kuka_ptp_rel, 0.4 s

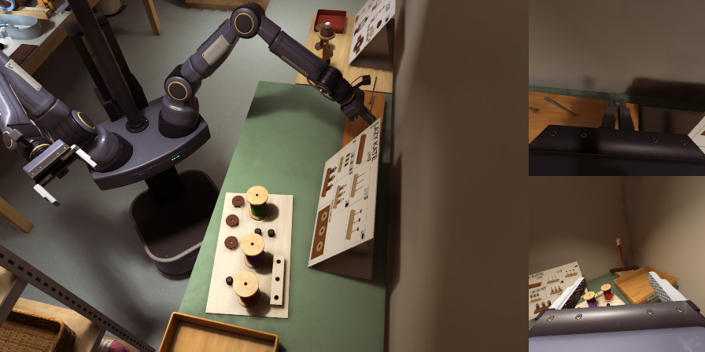R joints 2 -22 -6 135 115 25 42, 432 -219 400, 94 32 -7, 32 -94 -9, 110. L joints 46 33 7 74 127 -19 39, 531 685 161, 50 51 -69, 71 -70 0, 5. Torso joints 494. Camera 1125 -69 1089, -52 28 -81, 54 84 -6

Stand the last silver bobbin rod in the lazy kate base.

L: PTP_REL {A1 -0.72, A2 1.24, A3 -1.86, A4 0.33, A5 -1.43, A6 1.87, A7 2.11}
L: GRIP(0.0)
